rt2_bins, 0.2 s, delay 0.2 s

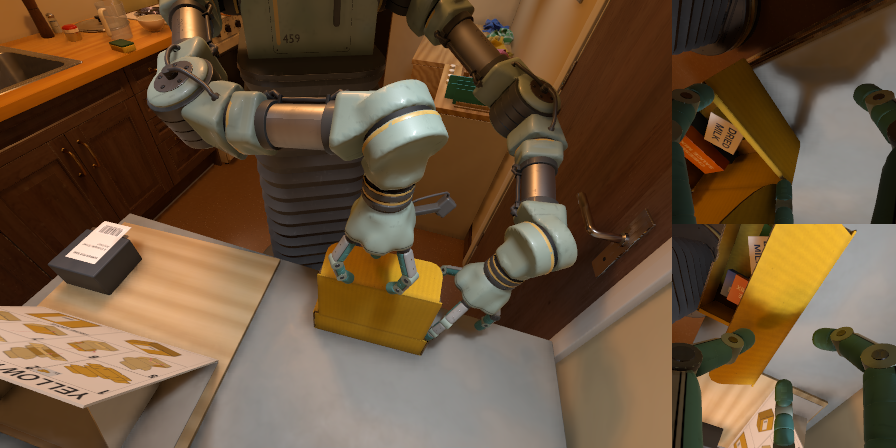R 570 29 253, 0 0 -100, 91 -42 0, 58, tips 0 -37 147, 32 18 147, -32 18 147. L 570 207 72, -12 -26 -96, 40 87 -29, 131, tips 0 73 147, 64 -37 147, -64 -37 146. Base. Camera 838 -88 649, -68 14 -72, 18 98 3

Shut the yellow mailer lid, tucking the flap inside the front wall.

0 128 128 128 128 128 128 149 128 128 128 128 128 128 128 128 128 128 128 128 128 128 128 45 128 128 128 128 128 128 129 128 127 128 128 128
